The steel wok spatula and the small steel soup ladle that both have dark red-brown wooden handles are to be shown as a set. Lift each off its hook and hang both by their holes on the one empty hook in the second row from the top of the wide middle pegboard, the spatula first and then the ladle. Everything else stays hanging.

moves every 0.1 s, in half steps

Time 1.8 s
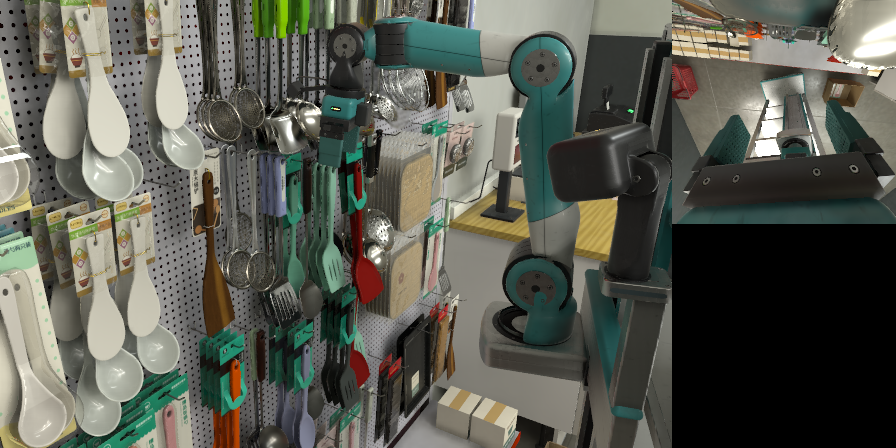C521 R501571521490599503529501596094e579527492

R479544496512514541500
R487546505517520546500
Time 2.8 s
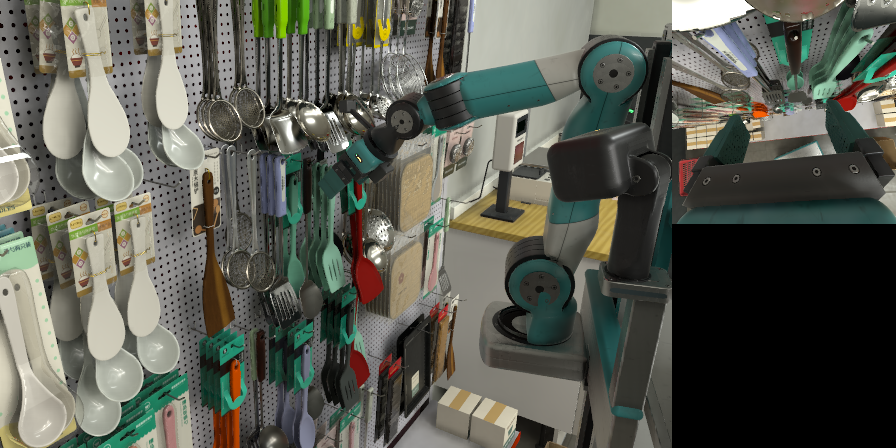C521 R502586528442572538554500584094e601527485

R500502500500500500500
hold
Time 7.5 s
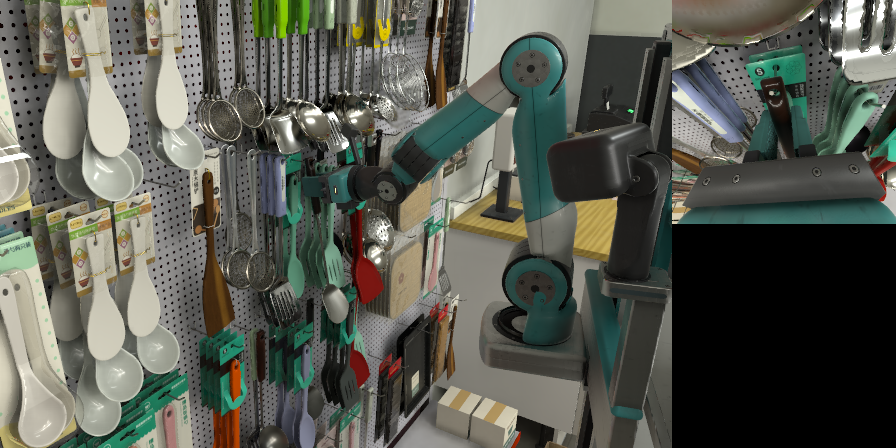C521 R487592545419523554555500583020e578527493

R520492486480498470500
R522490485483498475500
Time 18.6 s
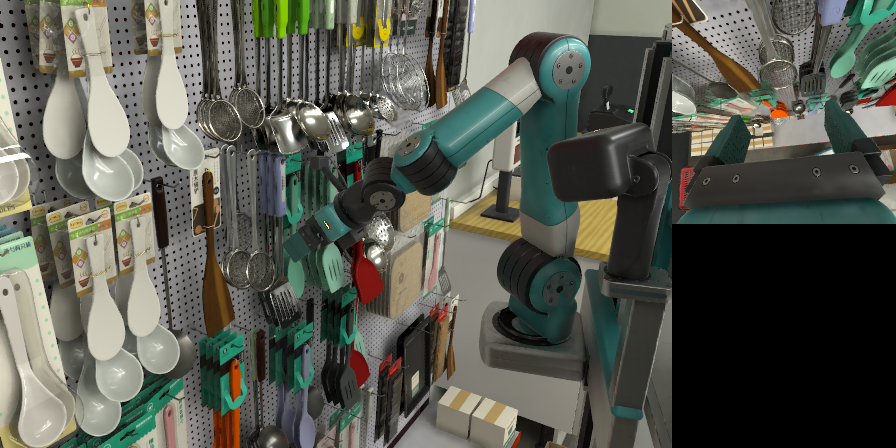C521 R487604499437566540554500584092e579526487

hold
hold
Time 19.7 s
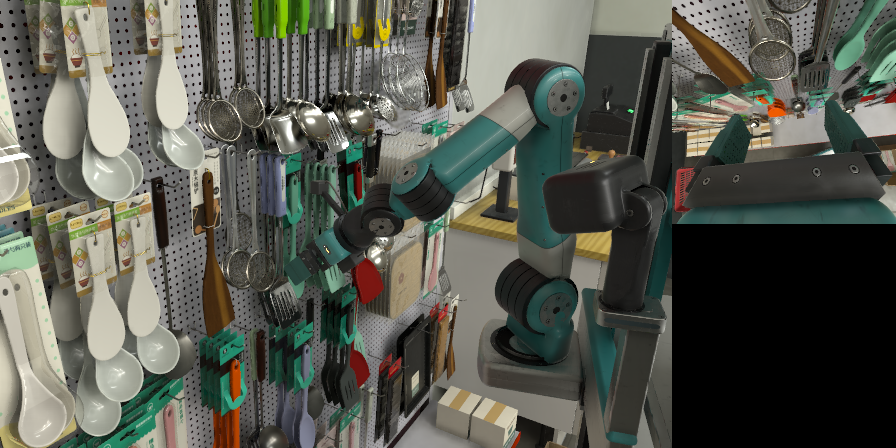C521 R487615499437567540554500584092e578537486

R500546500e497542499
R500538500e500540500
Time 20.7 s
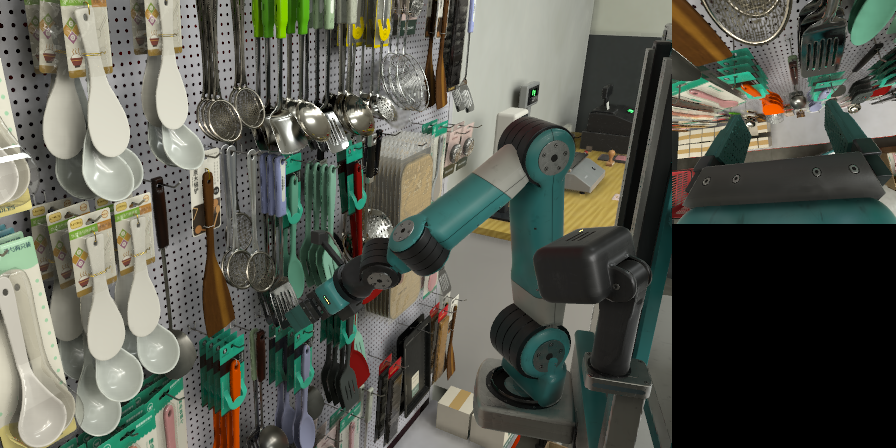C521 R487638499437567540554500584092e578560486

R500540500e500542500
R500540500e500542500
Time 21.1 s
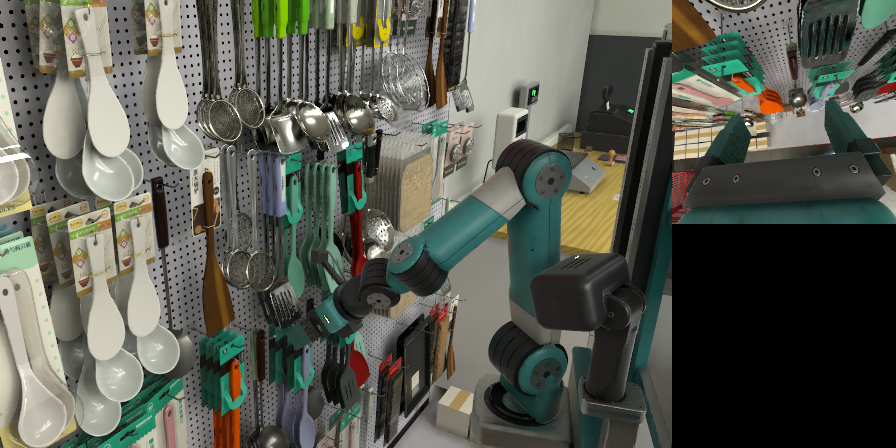C521 R487648499437567540554500584092e578569486

R502540499e500542500
R502538499e502540499
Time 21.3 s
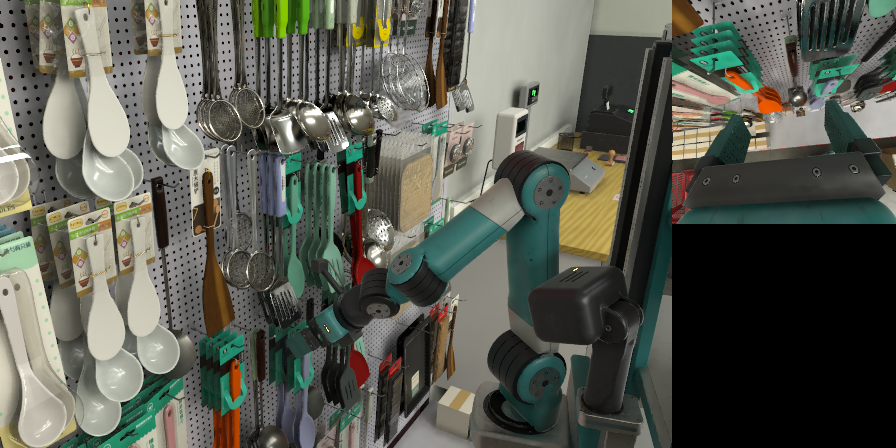C521 R487652499437567540554500584092e578574486

R500540500e500540500
R500540500e500542500
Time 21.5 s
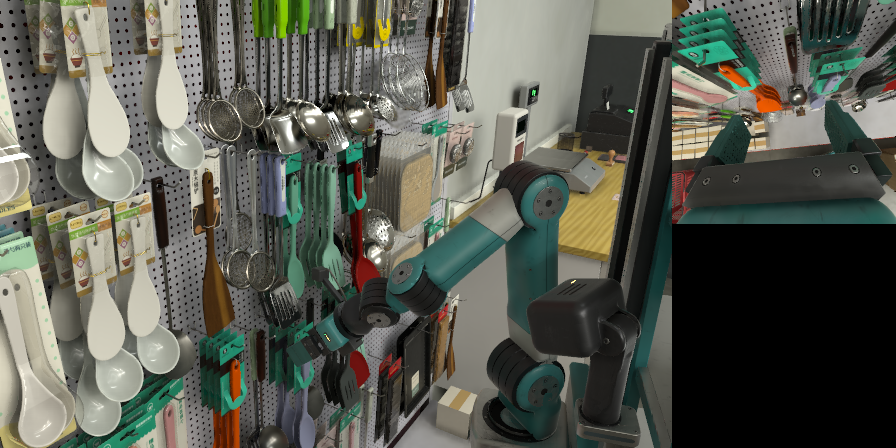C521 R487656499437567540554500584092e578578486

R500542500e500542500
R500542500e500542500
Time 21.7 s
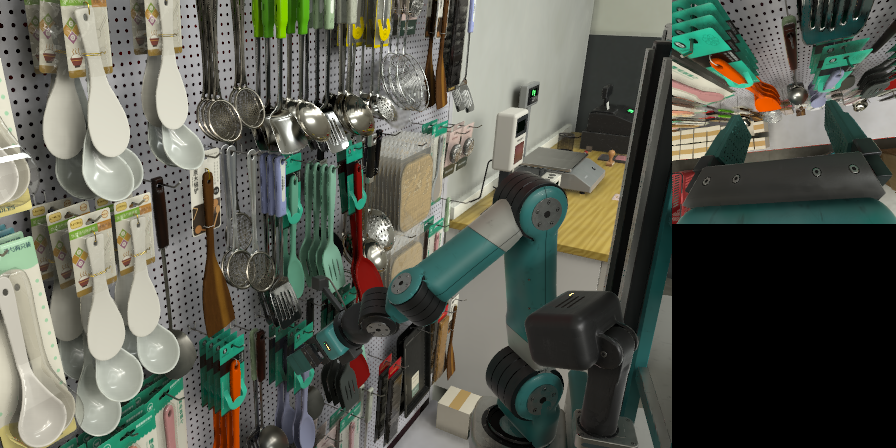C521 R487660499437567540554500584092e578582486

R500540500e500542500
R500530500e505540501
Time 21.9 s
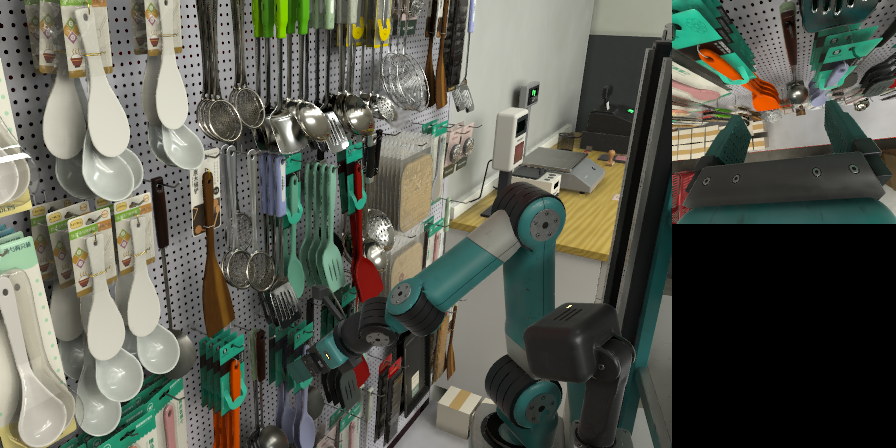C521 R487666499437567540554500584092e578587486

R500522500e508534502
R500512500e504518502
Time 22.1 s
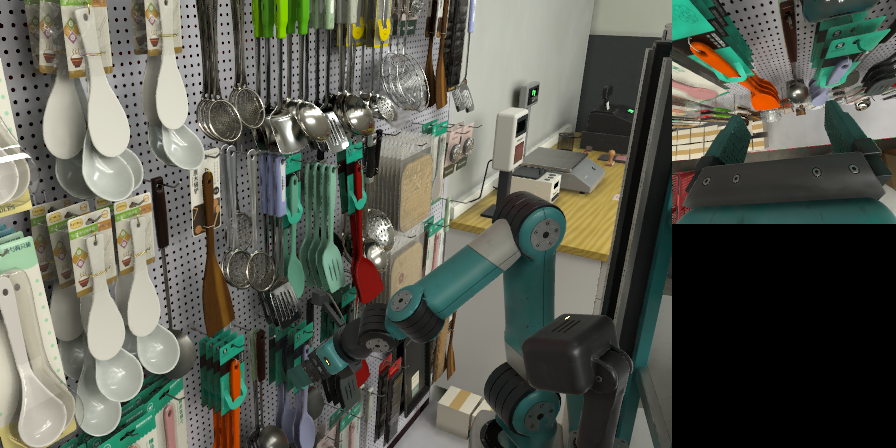C521 R487668499437567540554500584092e579591487

hold
hold
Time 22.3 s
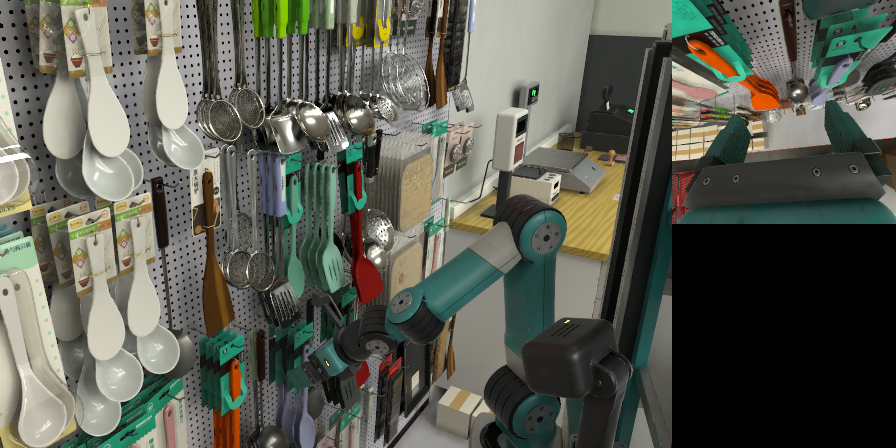C521 R487668499437567540554500584092e580592487

hold
hold
R494504506502502503460
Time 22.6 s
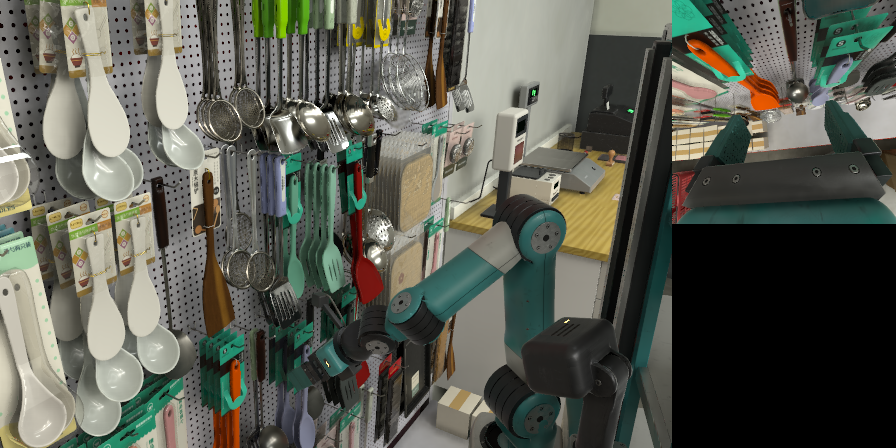C521 R487669499437567540554500584092e579591487

R488506511507502508500
R478510522511504515500
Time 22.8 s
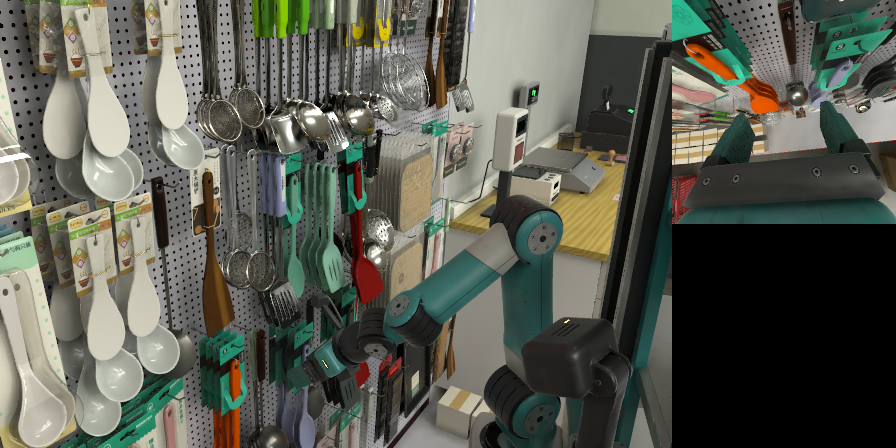C521 R486669500437565542555500583081e577592486

R470514529514506520500
R463518535518506524500
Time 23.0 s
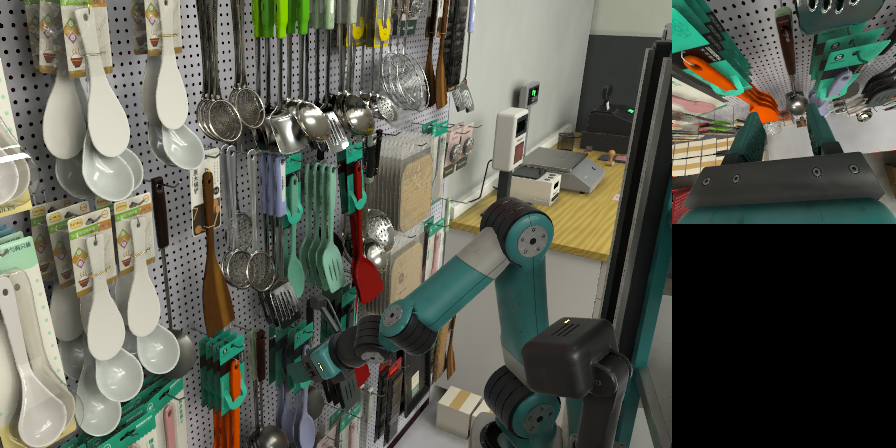C521 R483671503433557547557500582052e572592484

R463516535519506526500
R461516536519506526500
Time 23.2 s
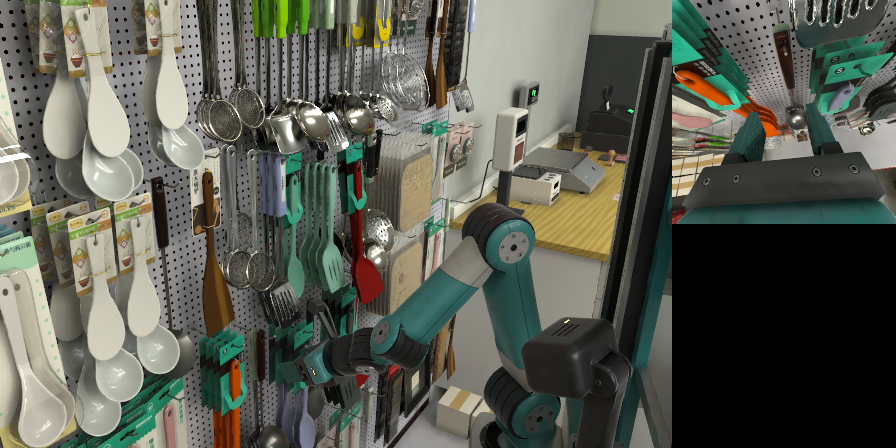C521 R480672506430550551558499581052e564595482

R464516537519506526500
R466516533518506524500
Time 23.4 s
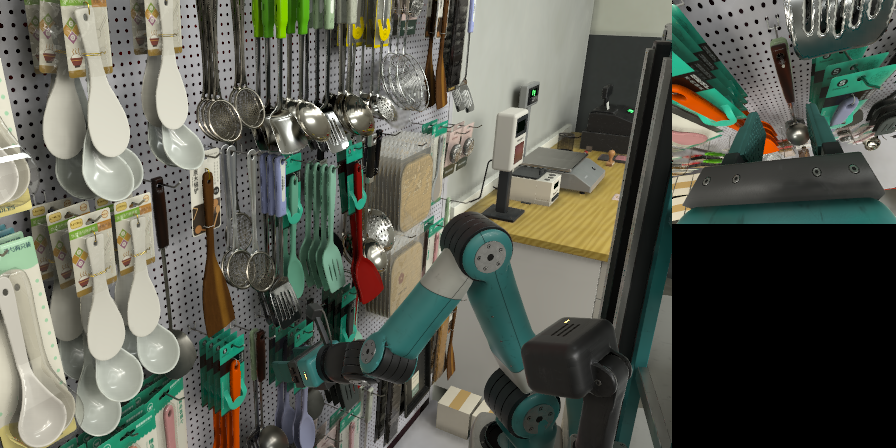C521 R474674511426536557561499579052e554598480

R470514529515506522500
R476510523512504516500
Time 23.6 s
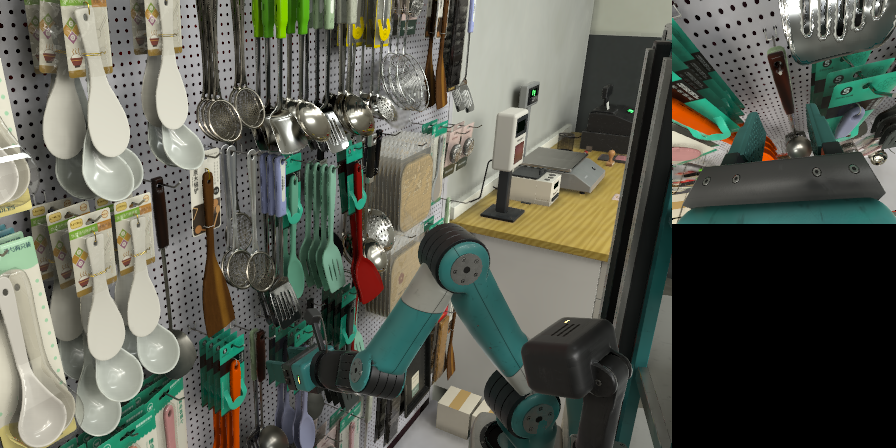C521 R472675514425529559562500578052e545602478

R485506513509502511500
R494502506
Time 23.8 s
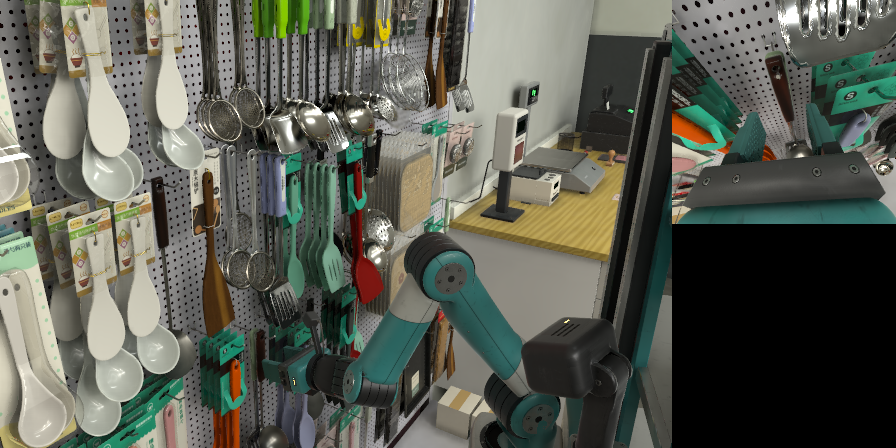C521 R470676516424523561563500578052e541605477

hold
hold
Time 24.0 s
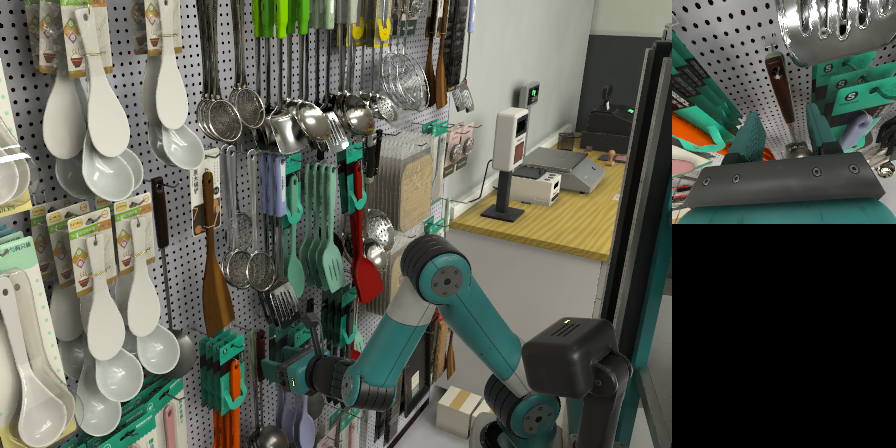C521 R469677516424521562563500578052e540606477

hold
hold
R492500507502500503497
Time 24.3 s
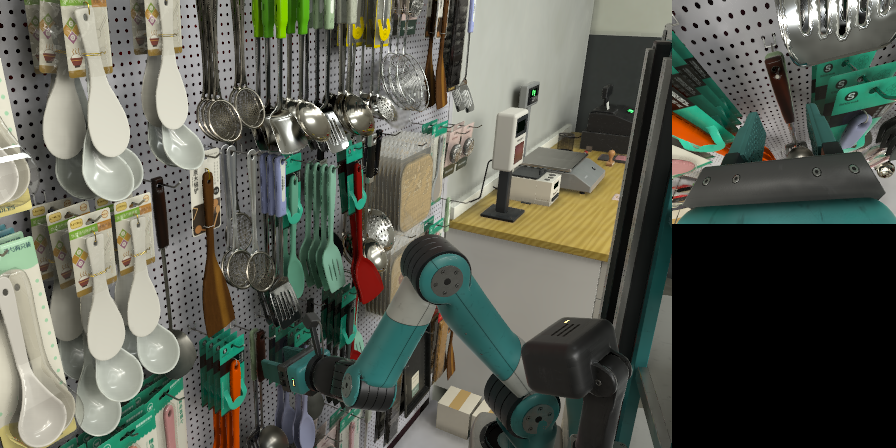C521 R469676517424520562563500578052e540606477

R485502513505500509492
R476502518509500511500
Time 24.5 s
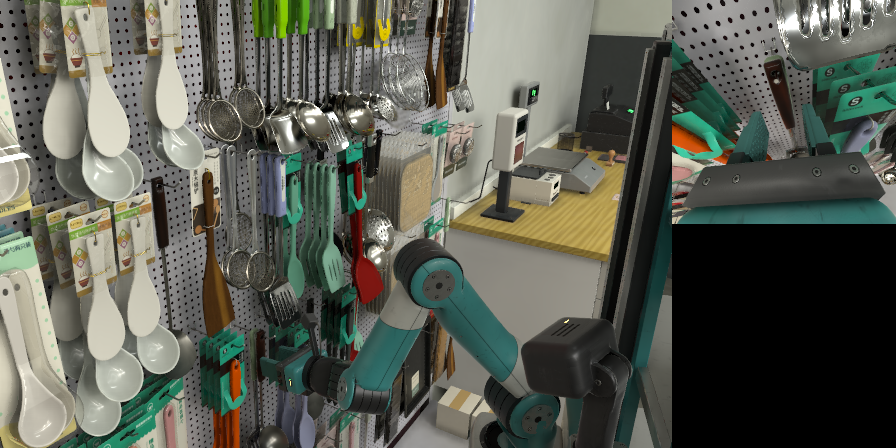C521 R468677518424517562563501577044e537608477

R471500521511500515500
R470498524511500515500
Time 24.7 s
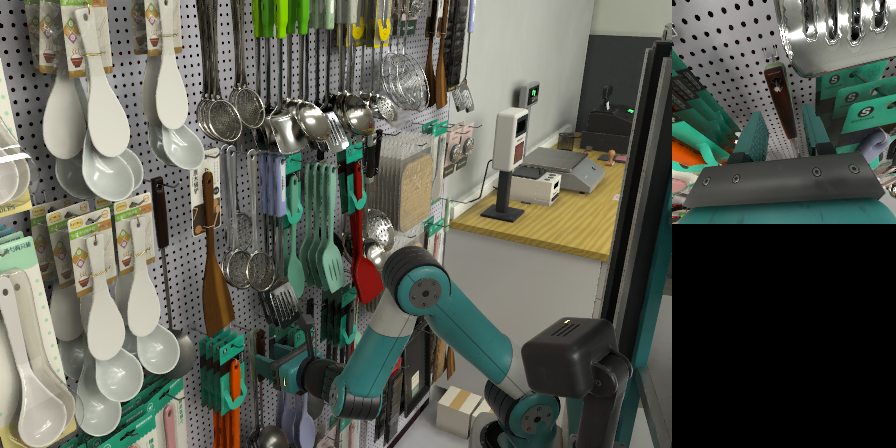C521 R464677520423511563563501578044e532611477

R474498522511500515500
R480498518507500512500
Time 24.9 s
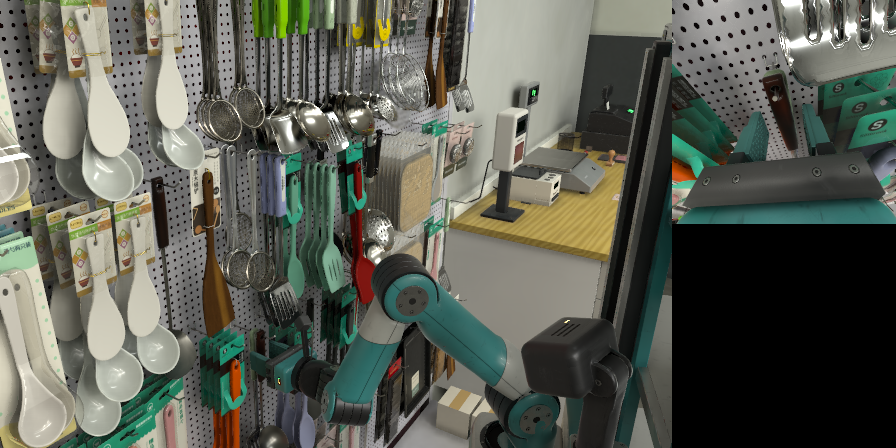C521 R461677523422503563563501578044e528615478

R485500513505500509500
R492498507
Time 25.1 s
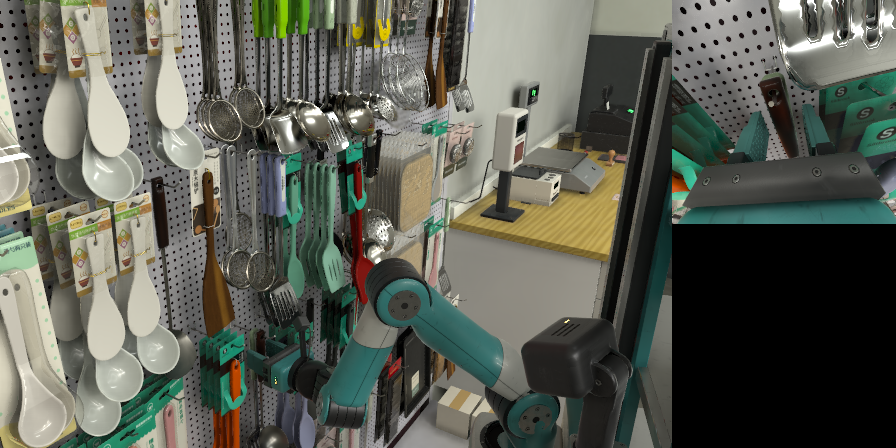C521 R459676524422500563563502578044e525617479

hold
hold
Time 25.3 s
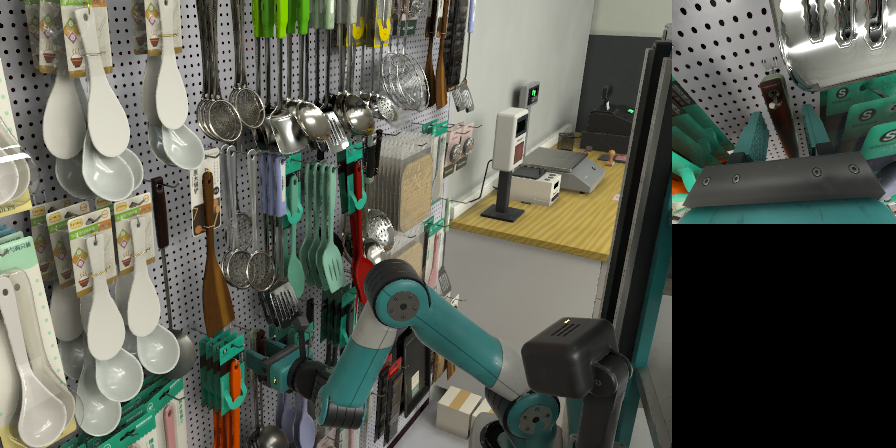C521 R459676525422500563563502578044e525618479

R500500500500500500460
R500500500500500500460
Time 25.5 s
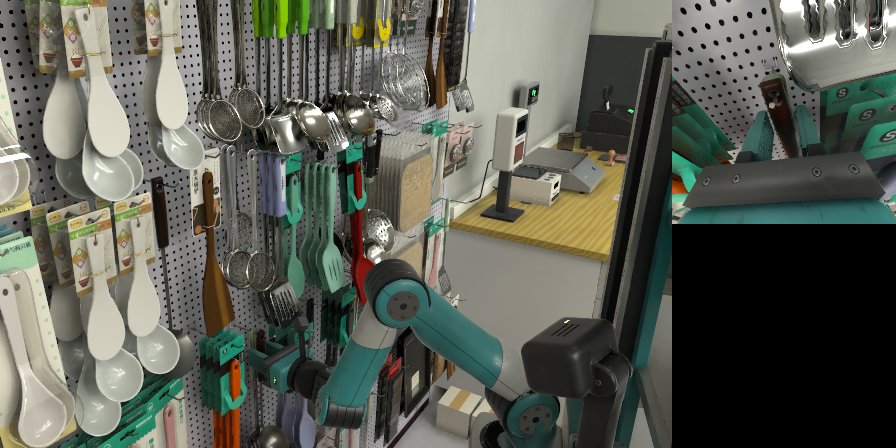C521 R459676525422500563563502578022e525618479

R500500500500500500469
hold
hold
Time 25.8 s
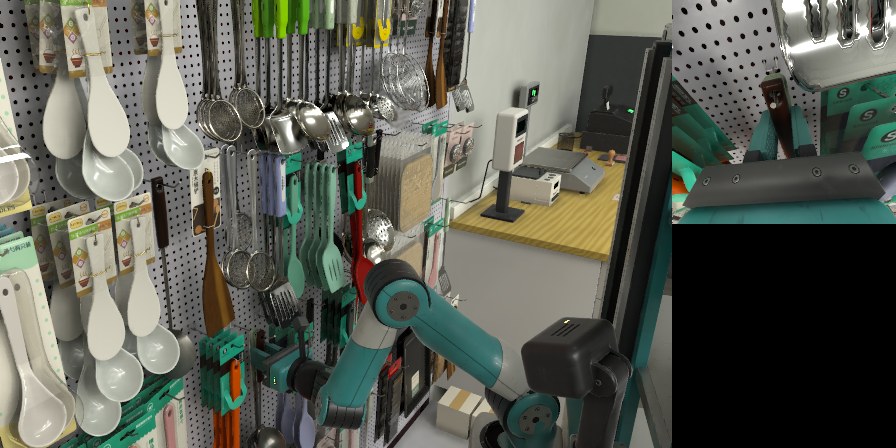C521 R459676525422500563563502578020e525618479

hold
R509498495496502493500
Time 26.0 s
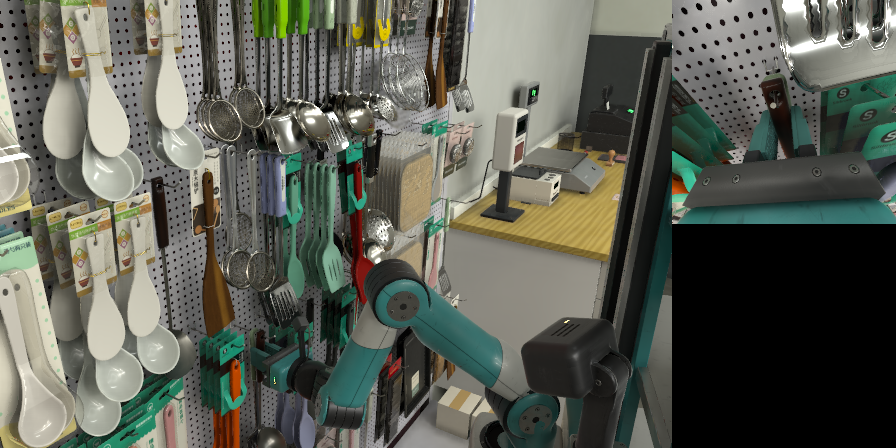C521 R459676525422501563563501578020e525618479

R516498491490502487500
R520498486489500485500
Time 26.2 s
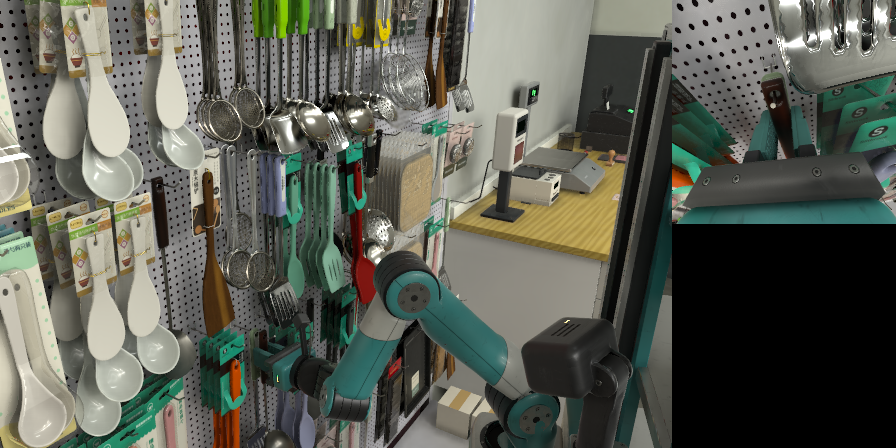C521 R461676523423508564564501577020e529614479

R520500486489500485500
R522500485488500484500
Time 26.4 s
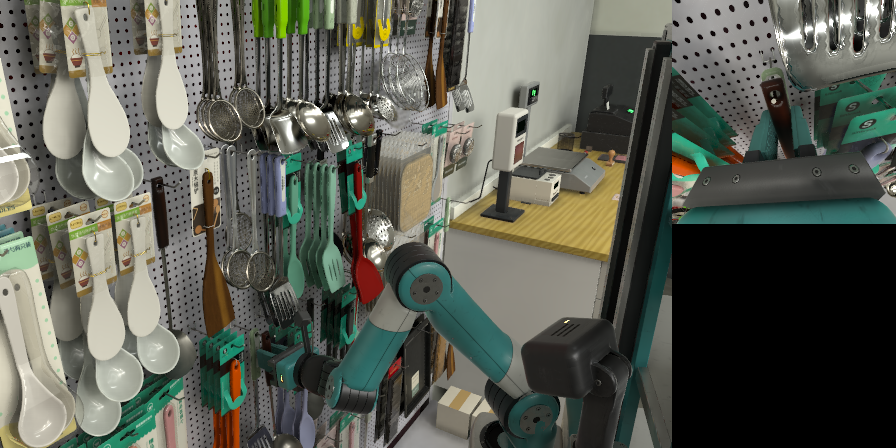C521 R463676522424513563564501577020e533610479

R522498485486500480500
R522496485484500477500
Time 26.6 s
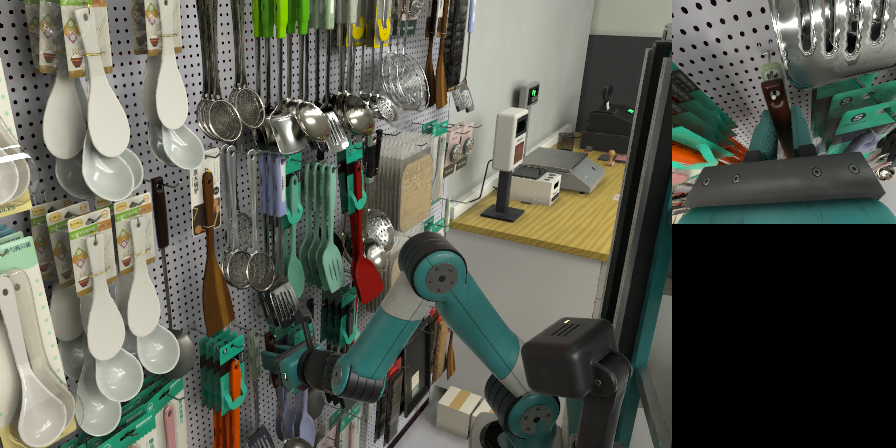C521 R466676520426524562564499577020e539606480

R520494486483500475500
R521492488483500475500
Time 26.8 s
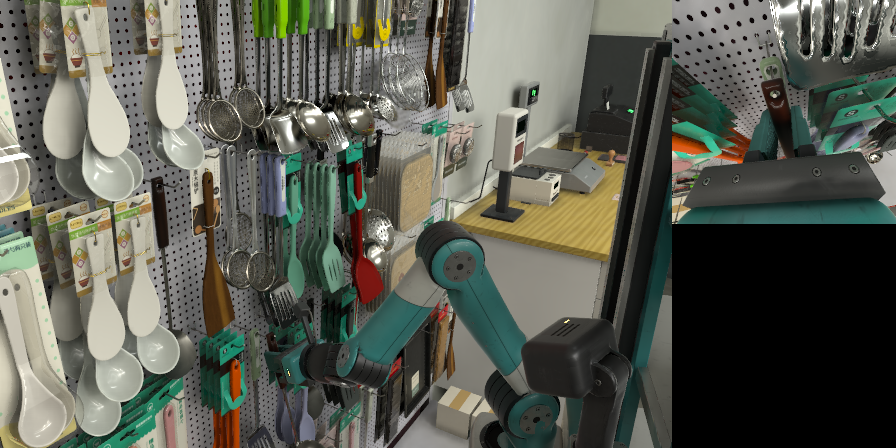C521 R468676519428532561564498577020e546601481

R520490486484500477500
R518488487487500482500
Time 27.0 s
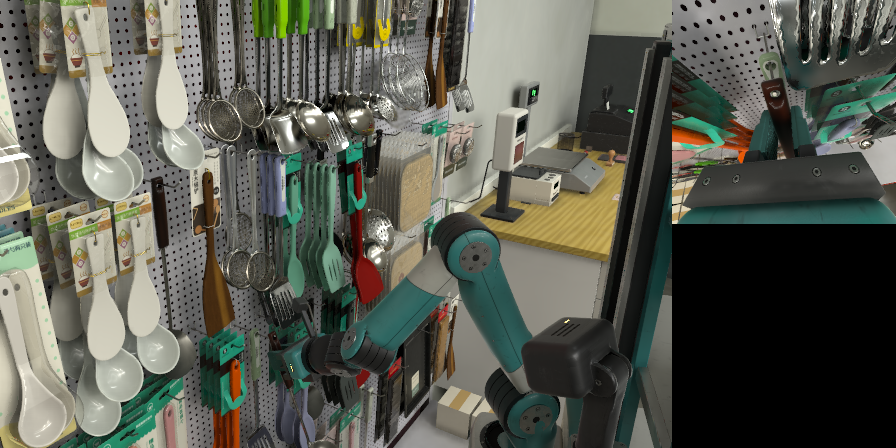C521 R471674517432544558564497577020e553598483

R518486487489500485500
R518486487490500487500
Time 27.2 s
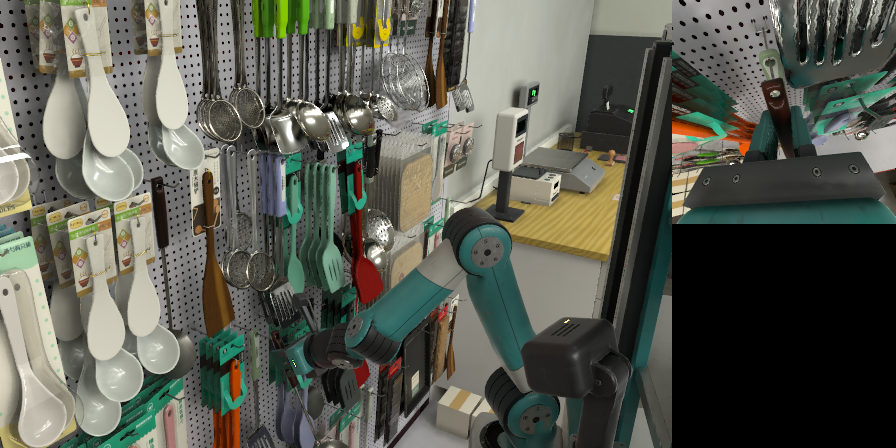C521 R473673516434550556563496577020e557596484

R521488484493500488500
R528490472494498490500
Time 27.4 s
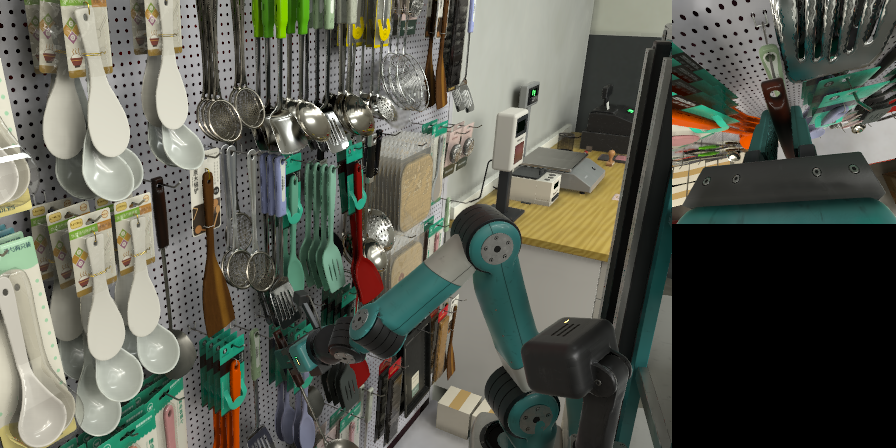C521 R475672514436554555563495578020e561595484

R535494464494498490500
R541494458495500491500
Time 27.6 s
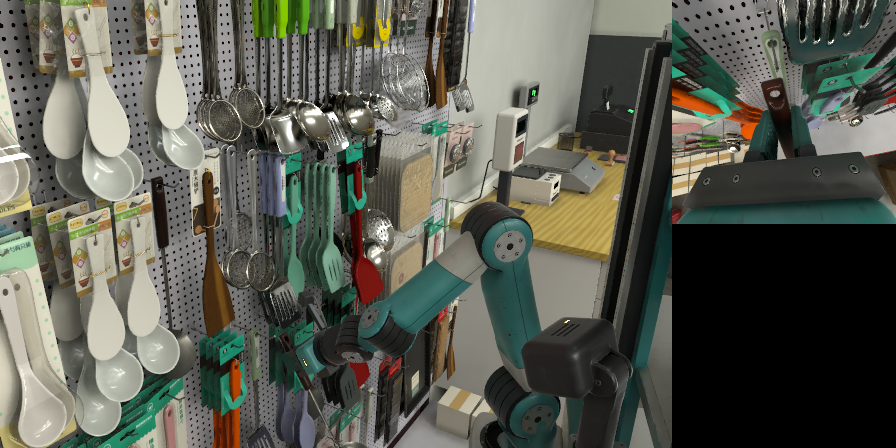C521 R479671509438558553562495578020e566594484

R542496457497500490500
R533496465
